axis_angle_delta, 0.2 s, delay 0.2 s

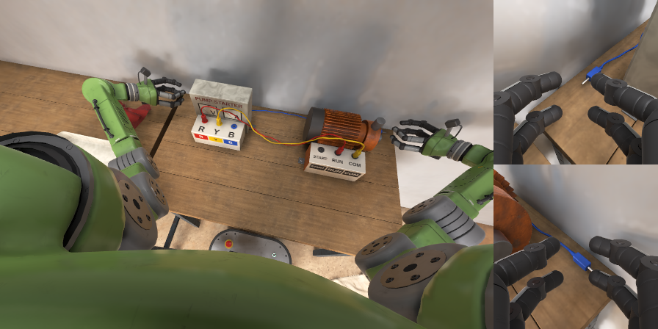R 609 -420 76, 60 67 -44, 74 -67 0, 26, tips 19 -21 146, 18 21 147, -18 21 147, -18 -21 147. L 608 400 77, 60 -67 -44, -74 -67 0, 26, tips 18 21 146, 18 -21 147, -18 -21 147, -18 21 147. Base. Camera 94 13 659, 42 9 -90, 22 -98 0

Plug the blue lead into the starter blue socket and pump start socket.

right position: 0.5 0.7 -0.5; rotation: -0.54 -0.84 0.02 1.4; gripper: 2.3; thumb: 0.0 0.1 -0.1; index: 0.0 -0.3 -0.1; middle: 0.0 -0.2 -0.1; ring: 0.0 0.3 -0.1
left position: 0.0 0.0 -0.1; gripper: 2.6; index: 0.0 0.0 0.0; middle: 0.0 0.0 0.0; ring: 0.0 0.0 0.0
base: 0.0 0.0 0.0
